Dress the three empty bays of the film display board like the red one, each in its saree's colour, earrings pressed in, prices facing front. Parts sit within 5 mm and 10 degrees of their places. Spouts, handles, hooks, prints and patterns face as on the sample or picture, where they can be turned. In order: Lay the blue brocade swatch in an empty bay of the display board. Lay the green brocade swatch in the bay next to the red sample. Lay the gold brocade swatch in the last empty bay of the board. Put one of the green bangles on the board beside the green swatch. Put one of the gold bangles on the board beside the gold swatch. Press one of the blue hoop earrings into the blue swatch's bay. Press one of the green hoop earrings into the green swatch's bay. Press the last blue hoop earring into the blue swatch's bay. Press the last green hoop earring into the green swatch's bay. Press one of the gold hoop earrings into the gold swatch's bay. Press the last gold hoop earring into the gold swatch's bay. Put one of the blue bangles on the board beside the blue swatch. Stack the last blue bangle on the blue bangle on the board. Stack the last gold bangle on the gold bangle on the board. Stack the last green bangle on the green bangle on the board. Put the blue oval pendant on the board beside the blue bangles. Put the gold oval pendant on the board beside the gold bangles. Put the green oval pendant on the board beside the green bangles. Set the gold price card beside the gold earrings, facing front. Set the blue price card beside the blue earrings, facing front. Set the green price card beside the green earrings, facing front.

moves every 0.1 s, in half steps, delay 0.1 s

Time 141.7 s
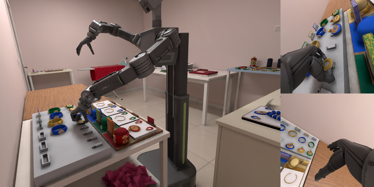C516 R404502535500600500406500466080t513490603i518589604m503590605r489590602l476588586e446455617 L414593448500600500594500465020t514484590i514439592m506463558r492466552l482466547e502516428

L504438528e499464484
L507432558e492460487
L510434588
L513444607
L515456621
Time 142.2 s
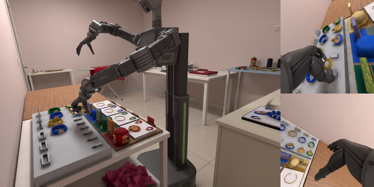C516 R404502535500600500406500466080t513490603i518589604m503590605r489590602l476588586e446455617 L414580458499600500594501465020t514484590i514439592m506463558r492466552l482466547e501509425

L516470627
L514482629
L515492631e456516543
L515496633
L515500633
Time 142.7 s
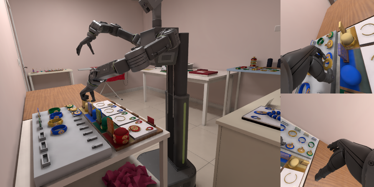C516 R404502535500600500406500466080t513490603i518589604m503590605r489590602l476588586e446455617 L417575486500600500594500465020t514484590i514439592m506463558r492466552l482466547e494512432

L515504631
L514510629
L516522627e456532580
L516530627
L516534627
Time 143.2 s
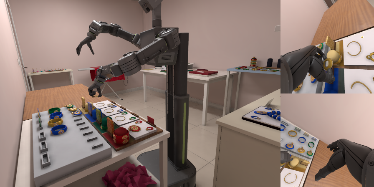C516 R404502535500600500406500466080t513490603i518589604m503590605r489590602l476588586e446455617 L420577515500600500594500465020t514484590i514439592m506463558r492466552l482466547e484519448

L516534625500500500500
L516534625
L515534623
L514534617e497542610
L515536607e513548605
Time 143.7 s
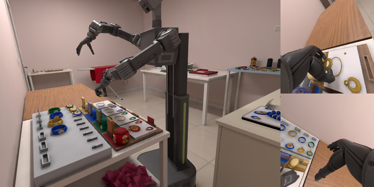C516 R403502536500600500406500466080t513490603i518589604m503590605r489590602l476588586e446455617 L422585543500600500594500465020t514484590i514439592m506463558r492466552l482466547e479528472

L512542579e524550587
L510548549e524542565
L505546521e518528538
L503534506
L502518500
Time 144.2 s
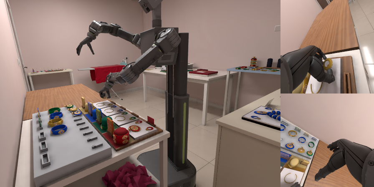C516 R404502536500600500406500466080t513490603i518589604m503590605r489590602l476588586e446455617 L424595557500600500594500465020t514484590i514439592m506463558r492466552l482466547e483536485

hold
hold
hold
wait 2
L501500496t500499500
L503500495
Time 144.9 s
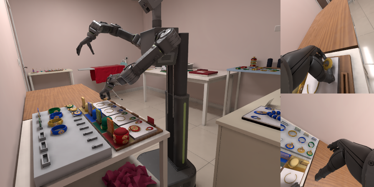C516 R403502536500600500406500466080t513490603i518589604m503590605r489590602l476588586e446455617 L424597557500600500594500465020t514484590i514439592m506463558r492466552l482466547e484536485

hold
L504498497
hold
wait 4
L500500500
L498504500500502500500
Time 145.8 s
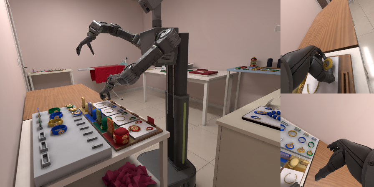C516 R403502536500600500406500466080t513490603i518589604m503590605r489590602l476588586e446455617 L424597557500600500594500465020t514484591i514439592m506463558r492466552l482466547e484536485

L498510500
L500514500
L502510500
hold
hold
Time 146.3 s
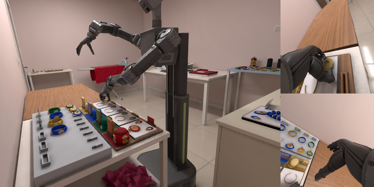C516 R403502536500600500406500466080t513490603i518589604m503590605r489590602l476588586e446455617 L423599557500600500593500464020t514484591i514439592m506463558r492466552l482466547e484537486

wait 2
Lt500499500i500501500
Lt500501500i500499500
Lt500502500
Lt500503500i500498500
hold
Lt500501500i500498500
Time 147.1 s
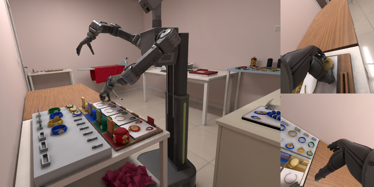C516 R403502536500600500406500466080t513490603i518589604m503590605r489590602l476588586e446455617 L423599557500600500593500464023t514486591i514437592m506463558r492466552l482466547e484537486

Lt500499500m500500502r500500502l500500501
Lm500500503r500501502
Lm500500503r500501502l500500501
Lm500500502r500500502l500500501
Lr500500502
hold
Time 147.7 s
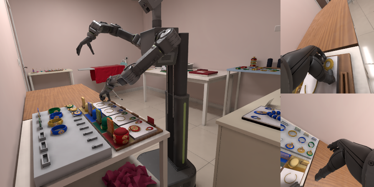C516 R403502536500600500406500466080t513490603i518589604m503590605r489590602l476588586e446455617 L423599557500600500593500464023t514486591i514436592m506463562r492466555l482466549e484537486

Lm500500501l500501501
L504498497t499502499i499497499
L504490497498500498500t499503499
L507480493497500496500
L513480480494500485500t500502500i500499500
L519486467490500477500
L516496471493500479500
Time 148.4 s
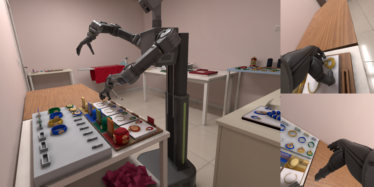C516 R404502536500600500406500466080t513490603i518589604m503590605r489590602l476588586e446455617 L425597554507600496593492464028t513489590i513433591m506463562r492466555l482467549e483535484

L512502484
L505506495
L504508499
L502506500
hold
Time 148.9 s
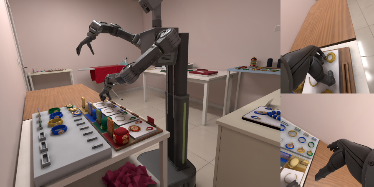C516 R404502536500600500406500466080t513490603i518589604m503590605r489590602l476588586e446455617 L426598552512599495592487464028t513489590i513433591m506463562r492466555l482467549e483535484

hold
L504484499t500502501i500497501
L505464493
L511448468501496504500t500502500e493484453
L520442436499492508500e501486419
L530446406500486512500e515492392
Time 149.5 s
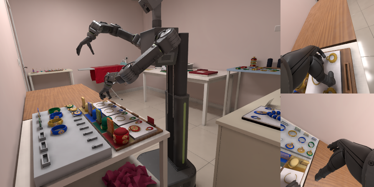C516 R403502536500600500406500466080t513490603i518589604m503590605r489590602l476588586e446455617 L427592549511599495593488466031t513491591i513430592m506463562r492466555l482467549e482533476

L535450387502484516500e530496380
L537454377503482518500
L539456374501482518500
L539458374501482516500
L537458377501482516500e564482393
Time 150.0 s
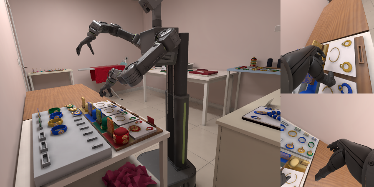C516 R404502535500600500406500466080t513490603i518589604m503590605r489590602l476588586e446455617 L434581525499600497597501477031t513491591i513430592m506463562r492466555l482467549e492532450

L537460375501482518500e573476395
L539462372501482518500e581474400
L539464372501482518500e591472407
L539466372503480518500e595466412
L539468372503480518500
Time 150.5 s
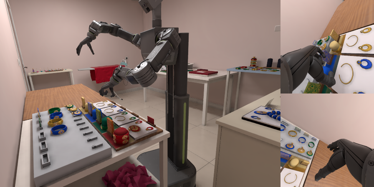C516 R404502535500600500406500466080t513490603i518589604m503590605r489590602l476588586e446455617 L441573497485599497599514491031t513491591i513430592m506463562r492466555l482467549e511526428

L539470372501480518500
L539472374501482518500
L539476374501482518500
L538478379501482518500
L535482387501484516500e594442469
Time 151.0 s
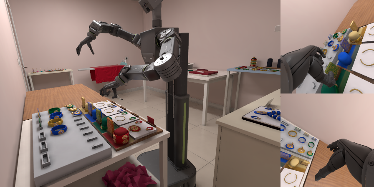C516 R404502535500600500406500466080t513490603i518589604m503590605r489590602l476588586e446455617 L449566469472596496596528505031t513491591i513430592m506463562r492466555l482467549e536516414

L531488404500486514500e574448480
L524494421500488512500
L518500445501490508500
L512502464
L507500481
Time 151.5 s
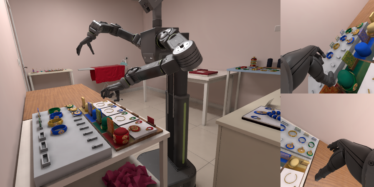C516 R404502535500600500406500466080t513490603i518589604m503590605r489590602l476588586e446455617 L455565450464593494592537515031t513491591i513430592m506463562r492466555l482467549e549507411

hold
hold
hold
L502500502498500502500
hold
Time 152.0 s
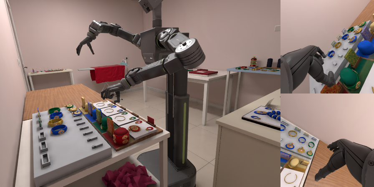C516 R404502535500600500406500466080t513490603i518589604m503590605r489590602l476588586e446455617 L455565448463593494592537515031t513491591i513430592m506463562r492466555l482467549e549507411

hold
L500498502e509520507
Le520534511
Le527544516
Le527548520
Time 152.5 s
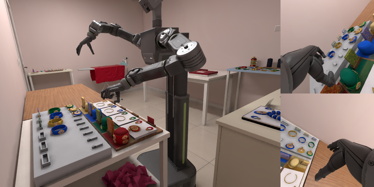C516 R404502535500600500406500466080t513490603i518589604m503590605r489590602l476588586e446455617 L455565448463593494591537515031t513491591i513430592m506463562r492466555l482467549e552511413

Le530552524
Le531560530
Le532566537
L502498502e534576547
Le533582557
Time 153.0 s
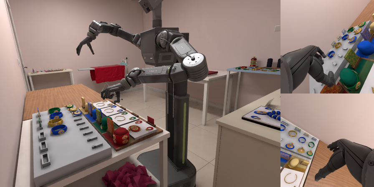C516 R404502535500600500406500466080t513490603i518589604m503590605r489590602l476588586e446455617 L455565449463593494592537515031t513491591i513430592m506463562r492466555l482467549e559524420

Le531590570
L502498500500498500500e527592583
Le521594594
Le512572579
L502500500
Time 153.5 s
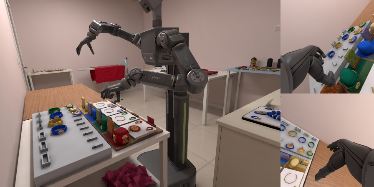C516 R404502535500600500406500466080t513490603i518589604m503590605r489590602l476588586e446455617 L455565448463593494592537516031t513491591i513430592m506463562r492466555l482467549e565543437

hold
hold
hold
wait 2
B500500505
B501501513
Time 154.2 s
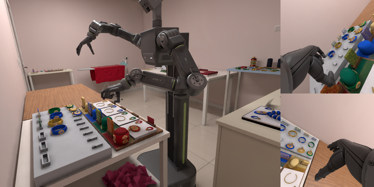C516 R404502535500600500406500466080t513490603i518589604m503590605r489590602l476588586e446455616 L455565448463593493591537516031t513491591i513430592m506463562r492466555l482467549e566545439

B501502523
B501503531
B501504539
B501505547
B502506555
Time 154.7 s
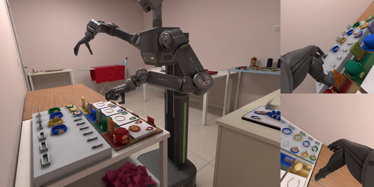C516 R405502518500600500410500456080t513490603i518589604m503590605r489590602l476588586e437455602 L466565438464593489589537526031t513491591i513430592m506463562r492466555l482467549e579545441

B502506561
B502507566
B502508571
B502508575
B502508579
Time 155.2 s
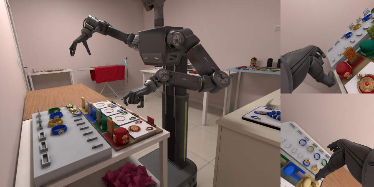C516 R415502481500600500424500435080t513490603i518589604m503590605r489590602l476588586e426455569 L494565418468593481580537547031t513491591i513430592m506463562r492466555l482467549e604545449

B502508581
B502508581
B502509581
B502509581
B502508579
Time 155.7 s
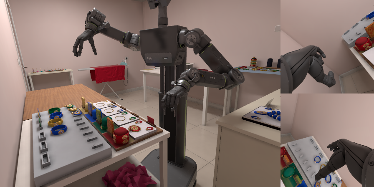C516 R441502441500600500447500415080t513490603i518589604m503590605r489590602l476588586e424455527 L535565405475593472562537569031t513491591i513430592m506463562r492466555l482467549e630545468

B502507576
B502507572
B502507567
B502507561
B502506555
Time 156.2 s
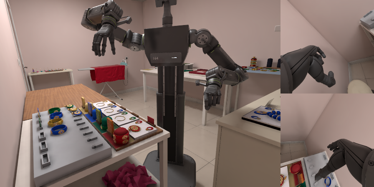C516 R472502413500600500472500404080t513490603i518589604m503590605r489590602l476588586e432455492 L573565404484593466541537583031t513491591i513430592m506463562r492466555l482467549e647545489

B502505548
B501504540
B501503532
B501502523
B501501514
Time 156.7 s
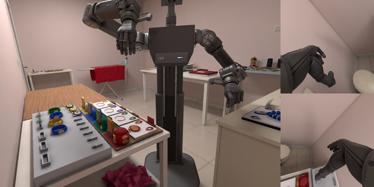C516 R494502401500600500487500401080t513490603i518589604m503590605r489590602l476588586e440455475 L595565408489593464527537589031t513491591i513430592m506463562r492466555l482467549e653545502

hold
hold
hold
hold
hold
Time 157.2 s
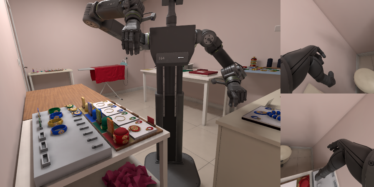C516 R496502400500600500489500401080t513490603i518589604m503590605r489590602l476588586e441455474 L596565408490593464526537589031t513491591i513430592m506463562r492466555l482467549e653545503

hold
hold
R504500501500498500500
R512502500500492498500e500512490
R522504497500486498500e499522484
R529506493499482496500e499534478
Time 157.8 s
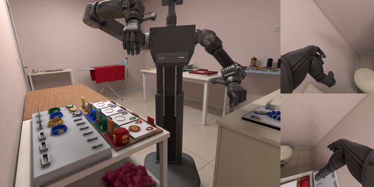C516 R498502399501600500493500400080t513490603i518589604m503590605r489590602l476588586e441457473 L596565408490593464526537589031t513491591i513430592m506463562r492466555l482467549e653545503

R537508490499478494500e500544474
R543508489496472490500e498556472
R544508487496470488500e497566470
R540508486494468487500e496578472
R536510484492468485500e498586474
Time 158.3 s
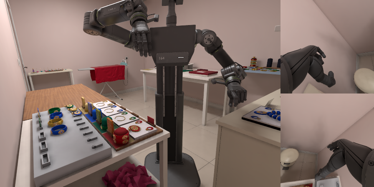C516 R507504396507600499514498401080t513490603i518589604m503590605r489590602l476588586e441469466 L596565408490593464526537589031t513491591i513430592m506463562r492466555l482467549e653545503

R525510480489468483500e499598478
R510510476489472481500e496608486
R492514473487476480500e497614496
R469520470484482478500e497624509
R445530470483488480500e496624523
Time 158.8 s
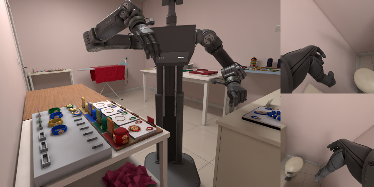C516 R509507390522597493533486407080t513490603i518589604m503590605r489590602l476588586e440493464 L596565408490593464526537589031t513491591i513430592m506463562r492466555l482467549e653545503

R418540470481496483500e496624537
R393556474482504487500e498622551
R366570485485512492500e498616563
R344586496487518496500e500610575
R326598513490522502500e500600587
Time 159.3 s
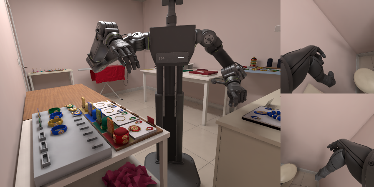C516 R485519384531593481529472408080t513490603i518589604m503590605r489590602l476588586e439519476 L596565408490593464526537589031t513491591i513430592m506463562r492466555l482467549e653545503

R313608534493526509500e501588595
R306614555496528515500e502574601
R305614575501530520500e502560603
R310610593506528523500e502548603
R317600608510528527500e501534599
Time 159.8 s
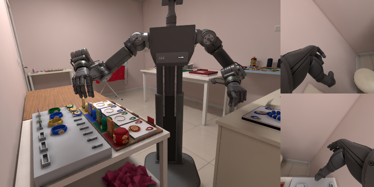C516 R442544396517595473512471405080t513490603i518589604m503590605r489590602l476588586e439535498 L596565408490593464526537589031t513491591i513430592m506463562r492466555l482467549e653545503

R330588618513526528500e501524595
R347574621513524528500e502514589
R365560621514520526500e501506581
R386544611514516524500e501500569
R406532598513514520500e501496557
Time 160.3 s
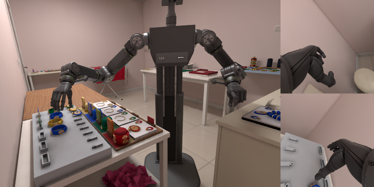C516 R407560422494598480501480402080t513490603i518589604m503590605r489590602l476588586e439539518 L596565408490593464526537589031t513491591i513430592m506463562r492466555l482467549e653545503

R428522580511510519500e501496544
R449514561508508513500
R471506537506504509500
R489502518
hold
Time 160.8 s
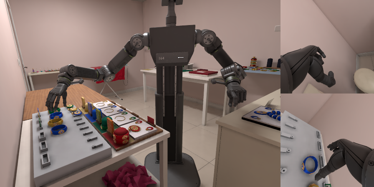C516 R396564434484598486497486401080t513490603i518589604m503590605r489590602l476588586e439538525 L596565408490593464526537589031t513491591i513430592m506463562r492466555l482467549e653545503

hold
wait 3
R505496503
hold
hold
hold
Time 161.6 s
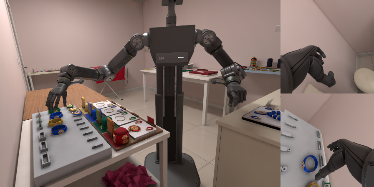C516 R396564434484598487497486401080t513490603i518589604m503590605r489590602l476588586e439538525 L596565408490593464526537589031t513491591i513430592m506463562r492466555l482467549e653545503

R495518497505500493500
R489542494510500488500
R480570489515500481500
R478584487517500479500
R482582489515500481500
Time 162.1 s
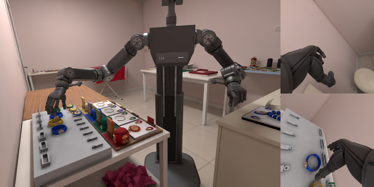C516 R394572433492599493496493400080t513490603i518589604m503590605r489590602l476588586e438537518 L596565408490593464526537589031t513491591i513430592m506463562r492466555l482467549e653545503

R489570492512500486500
R495550497
R498534500
hold
hold
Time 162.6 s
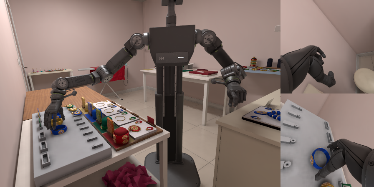C516 R392586431500600500496500400080t513490603i518589604m503590605r489590602l476588586e438537511 L596565408490593464526537589031t513491591i513430592m506463562r492466555l482467549e653545503

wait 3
R502498502
hold
hold
R503498493
R506500487
hold
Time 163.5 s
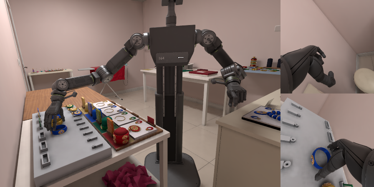C516 R392586430500600500496500400080t513490603i518589604m503590605r489590602l476588586e438537510 L596565408490593464526537589031t513491591i513430592m506463562r492466555l482467549e653545503

R503498495
hold
hold
R502498502
R502502502t500502501i500498501m500497500r500497500l500498501
R502518502500500498500t500505501i500495501m500495500r500495500l500497502
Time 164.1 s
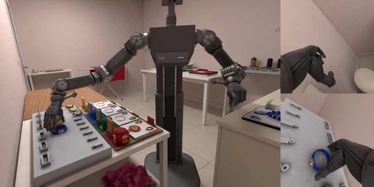C516 R392586429500600500496500400080t513490603i518589604m503589605r489589602l476587586e438537509 L596565408490593464526537589031t513491591i513430592m506463562r492466555l482467549e653545503

R502534502t500504501m500495500r500495500
R502532502t500506500i500495500m500495500r500495500
R502520502500498500500t500506500i500495500m500495500r500495500l500497502
Ri500495500m500495500r500495500l500496502
Rt500501500i500499500m500495500r500495500
